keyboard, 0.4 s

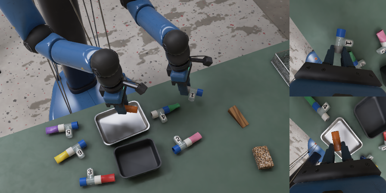R -65 836 484, 15 99 -2, -14 0 -99, 24. L 150 881 586, 24 97 -9, -28 -2 -96, 25. Camera 935, 1 85 53, 100 -1 0

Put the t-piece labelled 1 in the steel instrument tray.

R> x24 L> a9 r23 s21 k10 q30 j10 x25
